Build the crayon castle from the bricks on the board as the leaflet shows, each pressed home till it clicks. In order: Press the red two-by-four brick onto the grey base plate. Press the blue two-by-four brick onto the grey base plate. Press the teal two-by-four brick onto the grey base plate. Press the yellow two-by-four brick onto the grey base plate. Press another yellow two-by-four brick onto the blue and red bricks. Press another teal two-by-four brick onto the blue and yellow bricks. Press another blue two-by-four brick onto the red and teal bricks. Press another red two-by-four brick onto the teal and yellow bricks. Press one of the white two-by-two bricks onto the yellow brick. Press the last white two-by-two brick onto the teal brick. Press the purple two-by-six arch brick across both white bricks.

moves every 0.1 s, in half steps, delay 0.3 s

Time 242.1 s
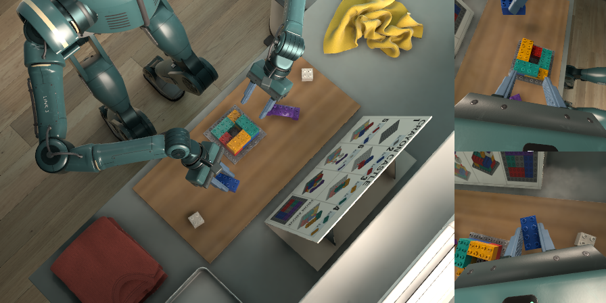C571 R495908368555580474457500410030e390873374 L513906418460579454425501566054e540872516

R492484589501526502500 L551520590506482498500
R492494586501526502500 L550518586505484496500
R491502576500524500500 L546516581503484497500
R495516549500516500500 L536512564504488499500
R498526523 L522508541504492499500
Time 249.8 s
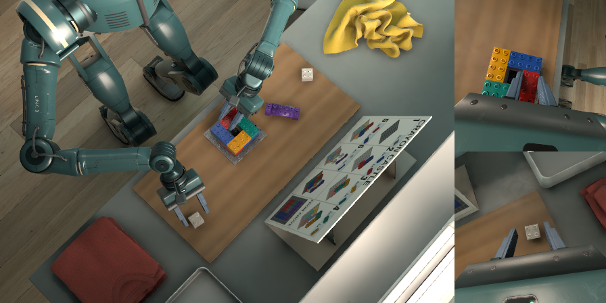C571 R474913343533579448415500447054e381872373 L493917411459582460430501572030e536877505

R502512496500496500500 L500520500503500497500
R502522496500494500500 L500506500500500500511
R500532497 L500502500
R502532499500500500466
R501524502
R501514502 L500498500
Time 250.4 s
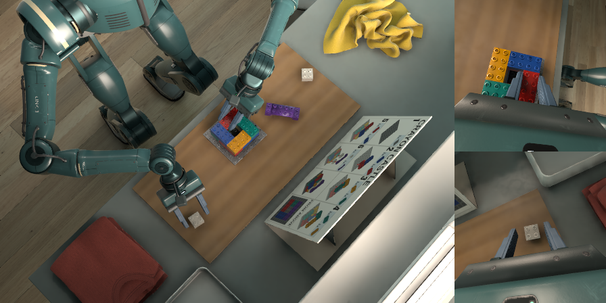C571 R474915342534579449416500445054e380873374 L493917411459582459430501572030e536877506

hold
hold
hold
hold
hold
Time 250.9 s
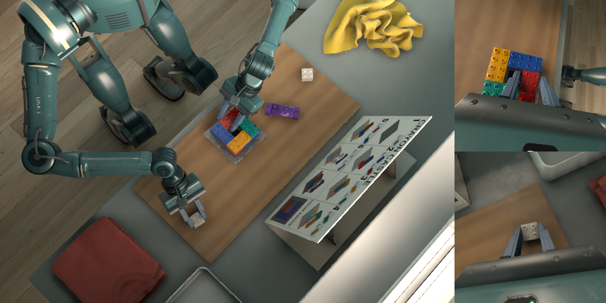C571 R474921342534579449416500445031e381876374 L493917411459582459430501572041e536877506

hold
hold
hold
R499500498
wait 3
R500478500 L500476500
R504456507 L503452503500498500513
R519448534500496500500e516476494 L519444513500494500500
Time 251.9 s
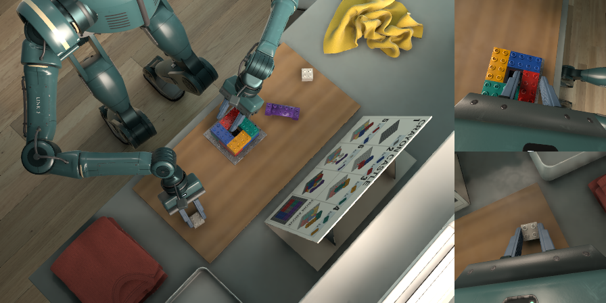C571 R474921342534579449416500445030e381876374 L493917411459582459430501572041e536877506

R535458565501492502500 L538452526500488500500
R545470586501490502500 L564474540500476500500
R547478591500490500500 L580500553500468500500
R547484594500490500500 L588512559498466501500
R547484594500490500500 L589514561500466503500
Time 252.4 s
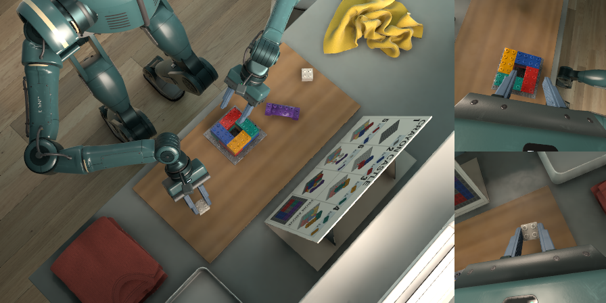C571 R478911349535579450418500443030e384872373 L497906413461582457427501568054e539873509

R548484593500490500500 L592514561501464502500
R548484593500490500500 L593514559500464500500
R547486591502488499500e564494519 L592516561500466500500
R542490583502490499500 L591514559500466500500
R528502557500494500500 L591512559500466500500
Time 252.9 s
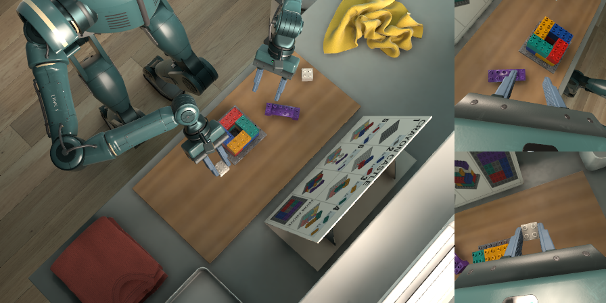C571 R493906377540579454424500435030e399872376 L523909430478581446408500539054e541871533

R516516531 L585512556498468501500e486480557
R505516512 L565510545500476500500
L545506530500482500500
R500500500 L523504514
hold
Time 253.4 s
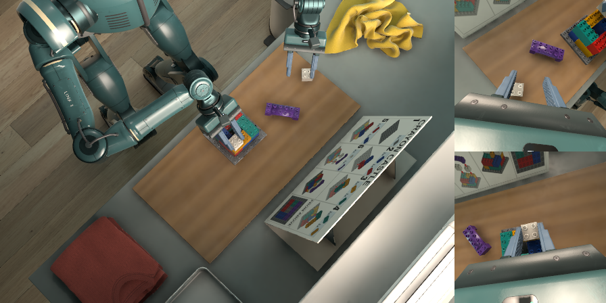C571 R501906392542579456428500430030e412873380 L547912446495581442400500509054e538867551

hold
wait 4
L498500501
hold
hold
hold
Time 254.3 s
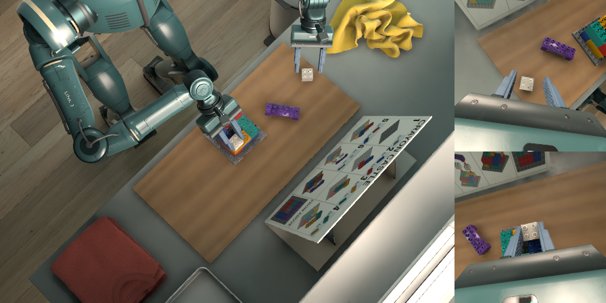C571 R501906393542579456428500430030e412873380 L552913448498581442400500504054e537866555

R500508500500502500500
R500514500
R501514502500502500500
R500510500
R496506498
R490508495
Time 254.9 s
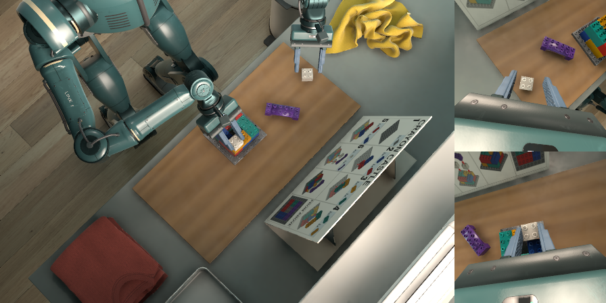C571 R501907393542579456428500431030e413874381 L551913449498581442400500504054e537866555

R493514498
R500518500
R500526500
R500528500
R500530500
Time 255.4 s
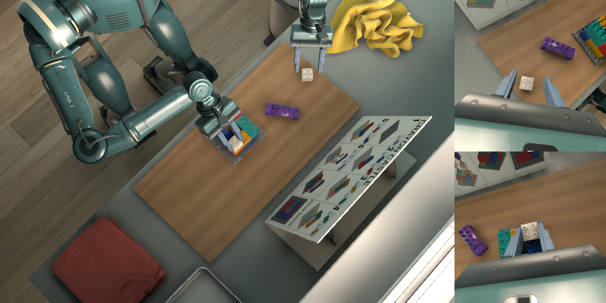C571 R500909392543579455427501431030e412875380 L551913449498581441400500504054e537866555

hold
hold
R500516500501500502500 L503522503500496500500
R500504500500500500511 L504540507500494500500
R501502502 L502546506
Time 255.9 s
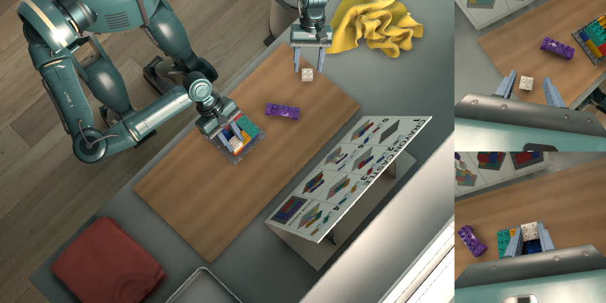C571 R500910392543578454427500431030e412875381 L551913449498581441400500504054e536866555

L501536502500498500466
L500524500
L502512499
L500506500
hold
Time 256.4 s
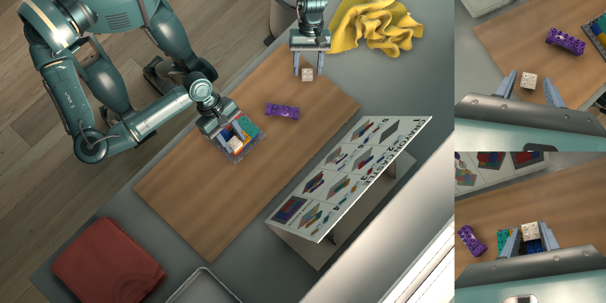C571 R501910392543578454427500431041e412875381 L552921450500581441400500501054e536868556

hold
hold
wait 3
R499478498 L499478498
R493456498500500500519 L495458494
R472440495 L482452479500490500500
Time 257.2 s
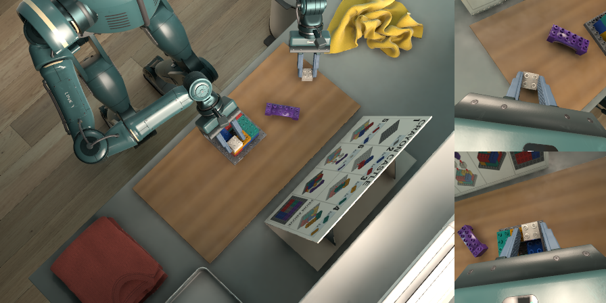C571 R501910393543578454427500431041e412875381 L552923450500581441400500501030e536868555

R445438492 L466462461500480500500
R426440487 L450474442500472500500
R417448487 L442482429500468500500
R412450486 L436486423500464500500
R412452486 L435484424500462500500e514520393
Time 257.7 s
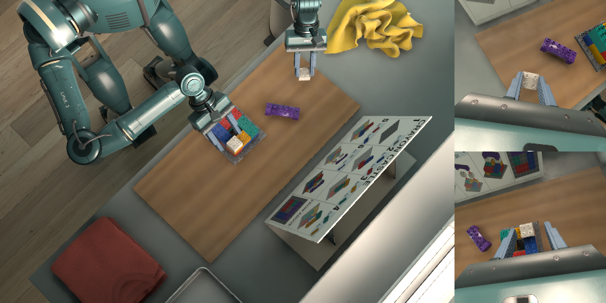C571 R494898392544578455427500431060e408870378 L548914445504581442400500493030e537867553

R415452487 L435486424500462500500e506516381
R421456488 L435486424500462500500
R440468491 L435486424500462500500
R461480494 L437486427500464500500
R480490496 L445488436500464500500
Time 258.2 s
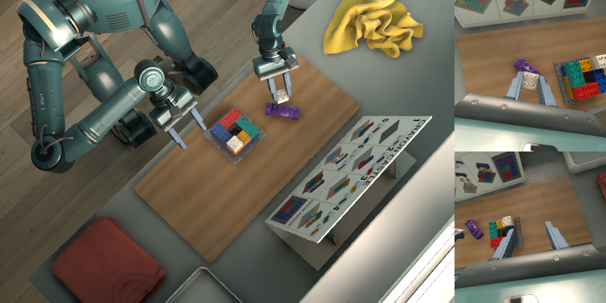C571 R471885389544578455428501431060e389864372 L530910426522581446408500462030e540873527

L454492447500468500500
R500500500 L466506463500482500500
L480516477500494500500
L491514489
R500500500
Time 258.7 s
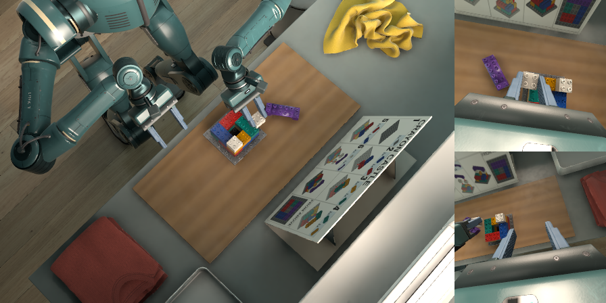C571 R462879388544578455427501431060e380861372 L515906409538581456424500435030e532876494

hold
hold
hold
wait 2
L501500502
hold
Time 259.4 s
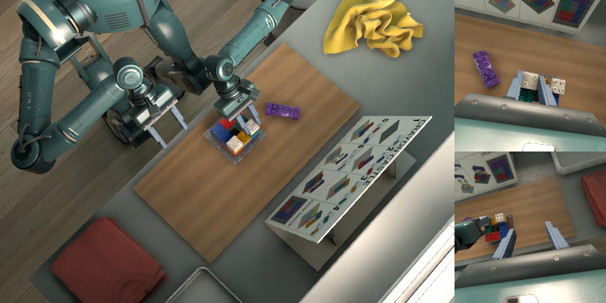C571 R462879388543578455427501431060e380861372 L511909405540581458427500431030e530877490

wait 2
L498504501500498500500
L497510503500496500500
L498510501
L500508500
L505506496
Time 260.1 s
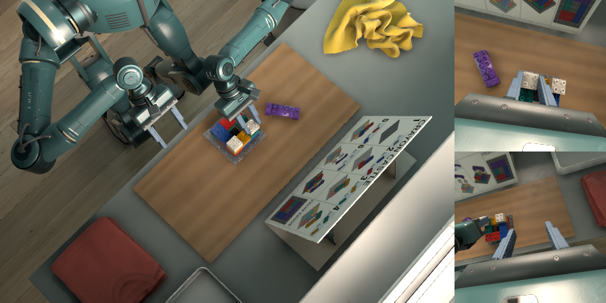C571 R462879388543578455427501431060e380861372 L511909405540581458428500431030e530877490

L506508495
L505514496500500500500
L501520502
L500528503
L500536503
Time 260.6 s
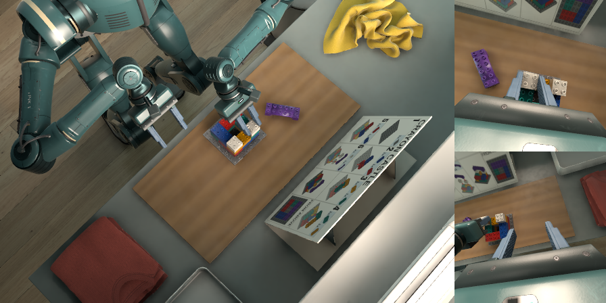C571 R462879388544578455427501431060e380861372 L512910404541581458428500430030e530878490

L500538503
hold
hold
L500522503
L500508503
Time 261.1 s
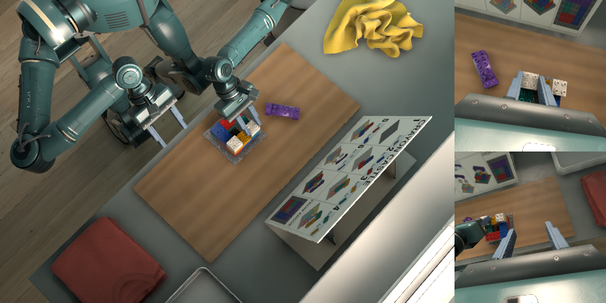C571 R461879388544578455427501431060e380861372 L512910404543579456428500430030e530878491

L500504503
L497504503
L495506504
L494506505
L494512505
L498518501
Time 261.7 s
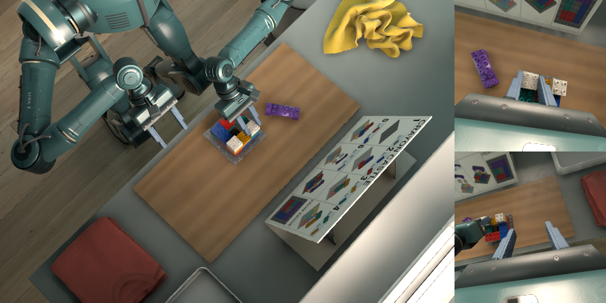C571 R462880388543578455427501431060e380862372 L512910404541581457428500430030e530878490

L500526500
L501530502
hold
hold
L501516502503500503500
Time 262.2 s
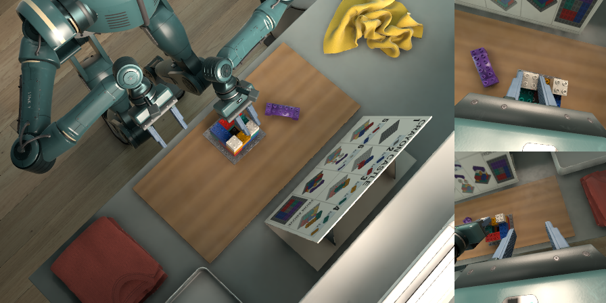C571 R462879388544578455427501431060e380861372 L511911405542580457429500430030e529879491

L501504502500500500511
L501502502
hold
hold
hold
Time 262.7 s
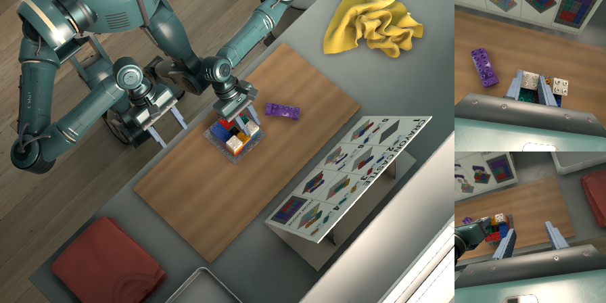C571 R462880388543578455427501431060e380862372 L511912405543579456429500430035e530879491

hold
L500478500
L501458502500498500513
L512454511502492506500
L525468520506482510500
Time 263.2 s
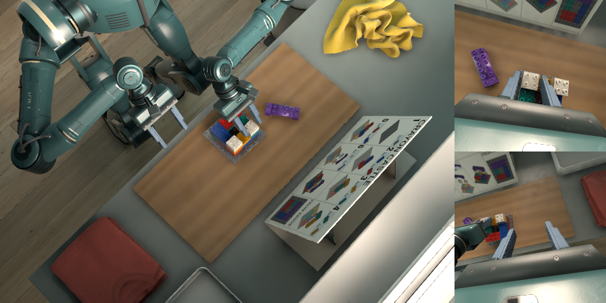C571 R462879388543578455427501431060e380861372 L511912405543579456429500430041e530879491

L538484526508474512500e509484508
L540502529507472515500e512478511
L542512530509470516500e514480517
L543518532509468516500e509490513
L542524530509468516500
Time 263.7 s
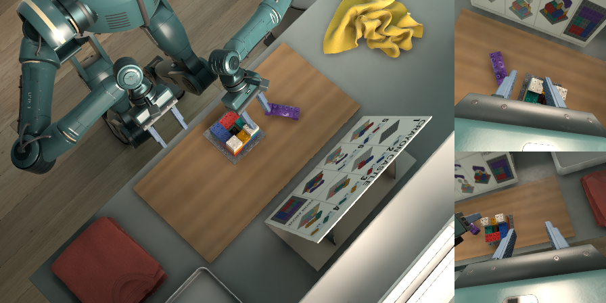C571 R462879388544578455427501431060e380861372 L517903409542584466440498420054e531874491

L542528530507470515500
L539528530509472513500
L536526527509472513500
L528522521506478510500
L517516514504486507500
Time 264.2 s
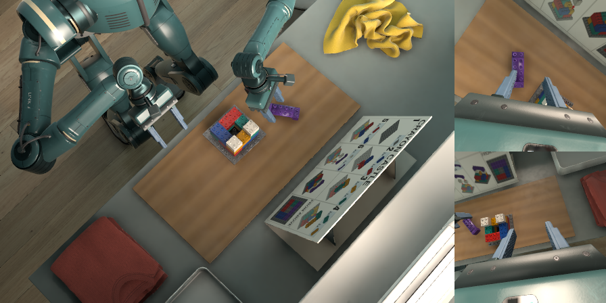C571 R462879388544578455427501431060e380861372 L528908417537591483462498407054e534873496

L508506506
hold
L500500500500500500500
hold
hold
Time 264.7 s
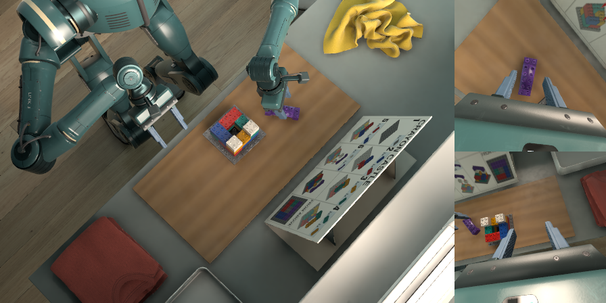C571 R462879388543578455427501431060e380861372 L534913422531595493479500402054e534874498

L498520504500496500500
L495540507500494500500
L497548505
L498540501500498500466
L500526500
L500514500
hold
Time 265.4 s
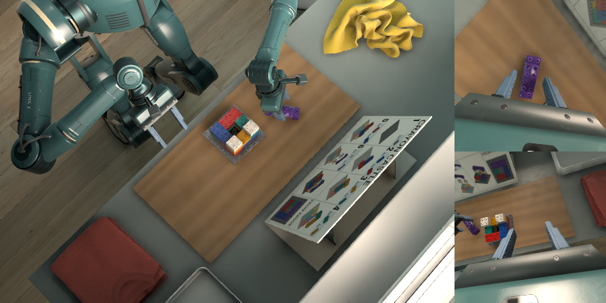C571 R462879388543578455427501431060e380861372 L534920423531595494481500402054e534878499

hold
hold
hold
hold
hold
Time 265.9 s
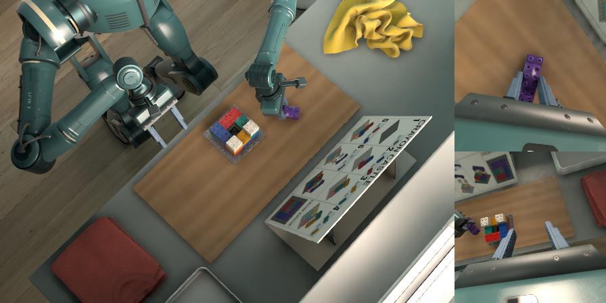C571 R462879388543578455427501431060e380861372 L534923423531595494482500402031e533879499

L499476498
L497454497500502500500
L491450492500512500500
L487460488500522500500
L487472488500530500500
L487480488500534500500
L487486488500536500500
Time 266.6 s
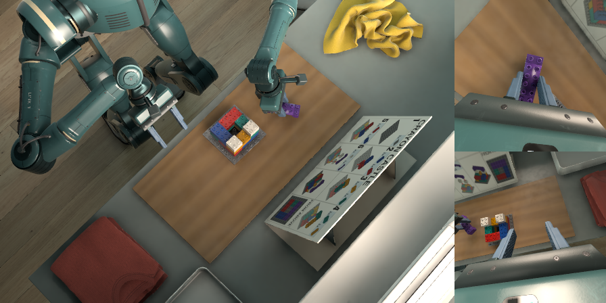C571 R462879388543578455427501431060e380861372 L533916422531595493478500402030e534876498

L485486486500538500500
L485486486500536500500
L485484486500536500500
L484484485500536500500
L484486485500538500500
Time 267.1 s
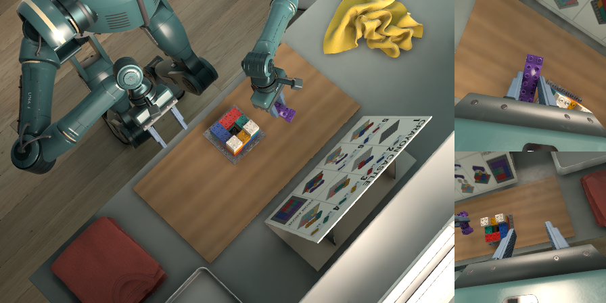C571 R462879388543578455427501431060e380861372 L529911419528595485452500412030e535873498

L483488486500538500500
L483486486500536500500
L483486486498536501500
L484488485498536501500
L483490486500536500500
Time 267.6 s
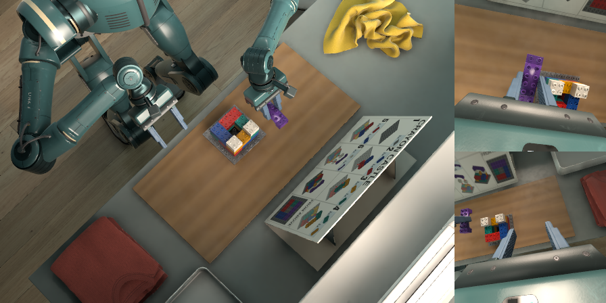C571 R462879388543578455427501431060e380861372 L525906414520595476423500437030e536871498

L481490484500536500500
L483492486500538500500
L483492486500538500500
L483492486500536500500
L481494487500536500500
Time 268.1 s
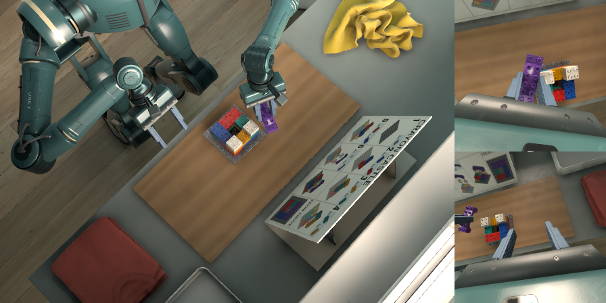C571 R462879388543578455427501431060e380861372 L520903410511595470406500466030e535869497

L481496487500536500500
L484496487500536500500
L484496487500536500500
L481496487500536500500
L481498487500538500500
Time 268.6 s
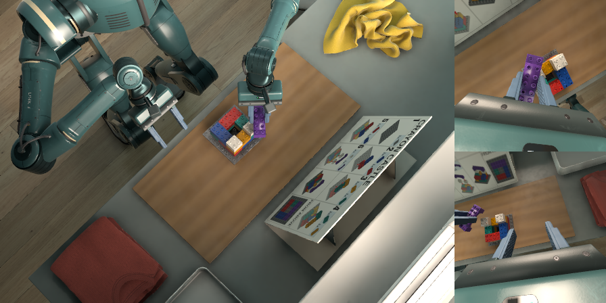C571 R462879388543578455427501431060e380861372 L515902407501595468400500497030e535868495

L484500487500538500500
L484500487500536500500
L484498490499536498500
L485500492500536500500
L488500492500536500500
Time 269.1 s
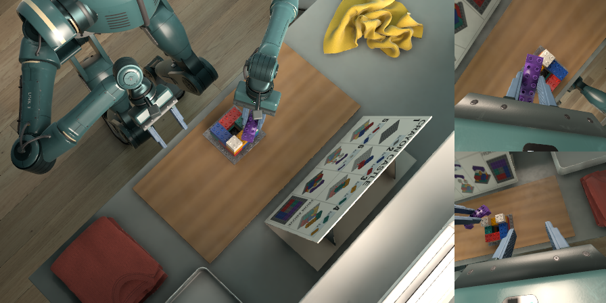C571 R462879388543578455427501431060e380861372 L511901404490595470405500532030e533867491

L489500494500536500500
L489502494500532500500
L488512492500520500500
L489520491500508500500
L492516494
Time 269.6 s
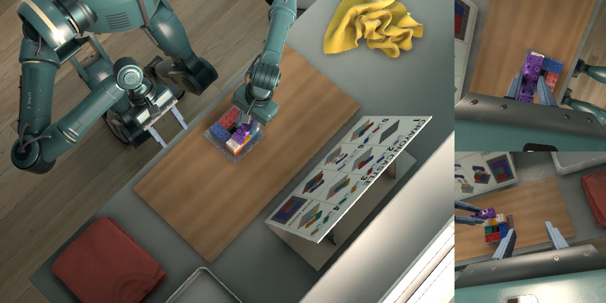C571 R462879388543578455427501431060e380861372 L506901401479595476424500564030e531867487

hold
hold
L501500502500500500500
hold
hold
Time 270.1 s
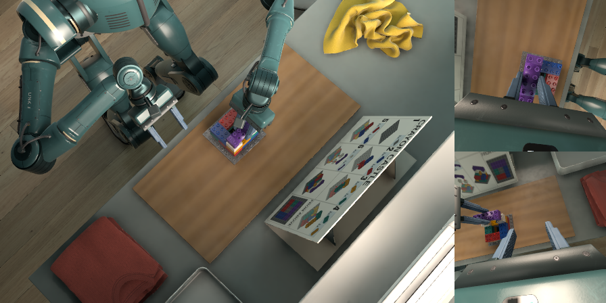C571 R462879388543578455427501431060e380861372 L504904399477595478430500571030e529868485

hold
L500508500
L500514500500498500500
L500514500
L500510500
L497506503
L494506505
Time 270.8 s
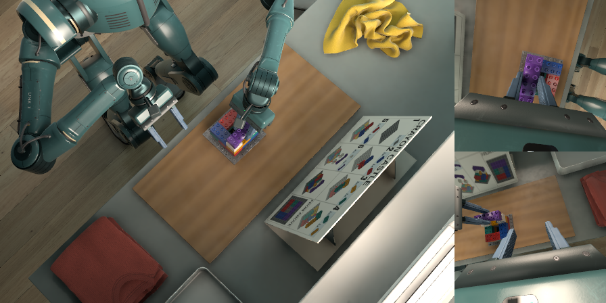C571 R462879388543578455427501431060e380861372 L504905400477595478430500571030e529868485

L495512504
L498518501
L500526500
L500534500
L500532500
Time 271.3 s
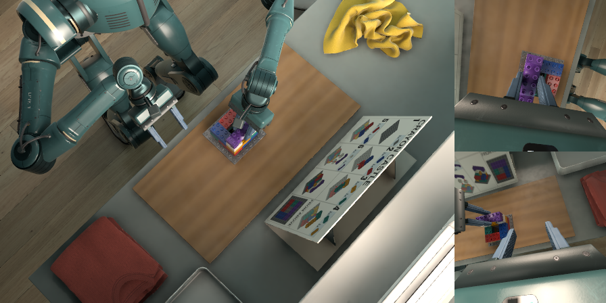C571 R462879388544578455427501431060e380861372 L504907400478595477429501571030e529869486

hold
hold
hold
L501518502502500499500
L501504502500500500511
L501502502
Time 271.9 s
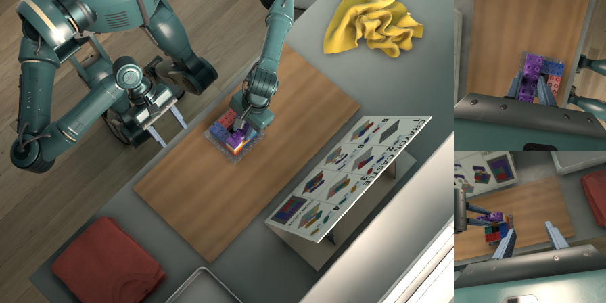C571 R462879388544578455427501431060e380862372 L504907400477594476429500571030e529870486

L500500500
hold
hold
hold
L500476500
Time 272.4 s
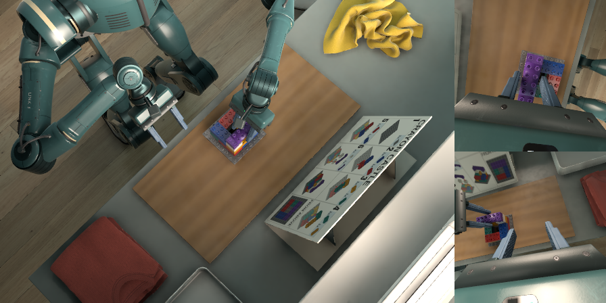C571 R462879388543578455427501431060e380862372 L504908400477594477429500571041e530870486

L502452506500500500539
L520438523
L542440546
L560450564
L565466573
L568474576
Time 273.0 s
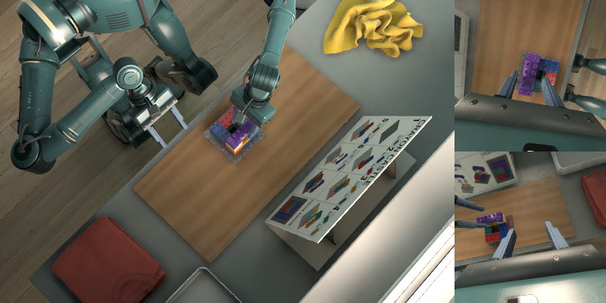C571 R462879388544578455427501431060e380861372 L504901401477594476429500571049e531866487

L564478571
L551482556
L533488538
L517494517
L507498505
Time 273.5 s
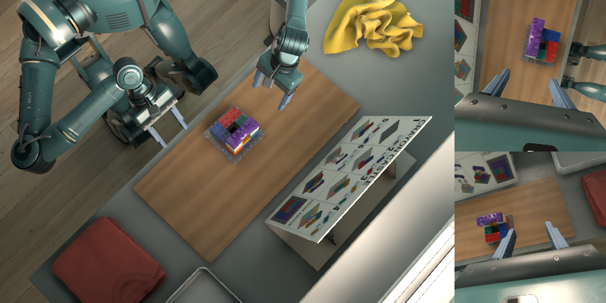C571 R462879388544578455427501431060e380861372 L521890419477594476429501571080e539863505

hold
hold
hold
hold
hold
